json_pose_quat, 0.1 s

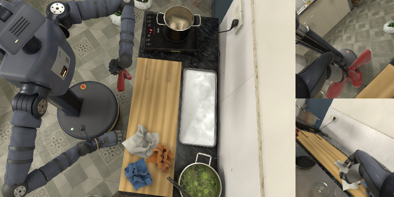R 406 -243 836, 42 35 -84, 77 34 53, 9, tips 15 30 124, 15 64 125, 7 44 74, -10 40 66, -21 39 59. L 346 134 878, 21 8 -98, 96 -21 19, 0, tips 16 -41 122, 21 -56 125, 4 -57 124, -13 -52 122, -28 -54 109. Base. Camera 577 -389 2007, -4 30 -95, 99 14 1
{"right": {"position": [0.406, -0.243, 0.836], "rotation": [0.092, 0.505, 0.815, 0.269], "gripper": 0.009, "thumb": [0.015, 0.030, 0.124], "index": [0.015, 0.064, 0.125], "middle": [0.007, 0.044, 0.074], "ring": [-0.010, 0.040, 0.066], "little": [-0.021, 0.039, 0.059]}, "left": {"position": [0.346, 0.134, 0.878], "rotation": [0.036, 0.770, 0.628, 0.104], "gripper": 0.000, "thumb": [0.016, -0.041, 0.122], "index": [0.021, -0.056, 0.125], "middle": [0.004, -0.057, 0.124], "ring": [-0.013, -0.052, 0.122], "little": [-0.028, -0.054, 0.109]}, "base": [0.000, 0.000, 0.000]}

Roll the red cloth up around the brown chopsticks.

{"right": {"thumb": [0.015, 0.029, 0.124], "middle": [0.007, 0.044, 0.073], "ring": [-0.010, 0.040, 0.065]}, "left": {"position": [0.347, 0.135, 0.868], "rotation": [-0.004, 0.773, 0.627, 0.098], "thumb": [0.016, -0.046, 0.121], "index": [0.020, -0.051, 0.123], "middle": [0.004, -0.055, 0.124]}}
